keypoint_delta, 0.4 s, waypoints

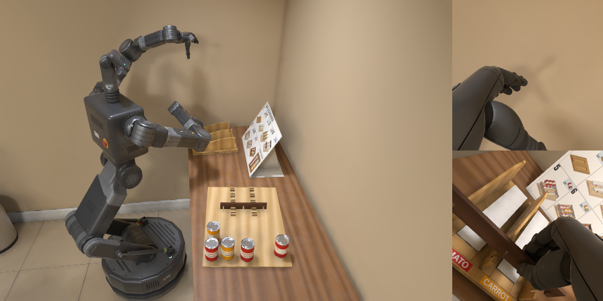R -170 959 1599, 8 99 -6, 95 -6 32, 0, tips 16 40 124, 21 55 126, 3 53 125, -12 52 121, -27 50 109. L -183 477 1719, 19 87 46, -33 50 -80, 96, tips 15 12 123, 21 -106 124, 4 -106 125, -13 -107 122, -28 -104 102. Base. Camera 1843, 1 56 83, 100 -1 0

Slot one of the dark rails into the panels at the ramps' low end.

R500514501500500498500500498t498531485i498478490m501493496r500499499l501499500 L501500500498499499500501499 B500500500
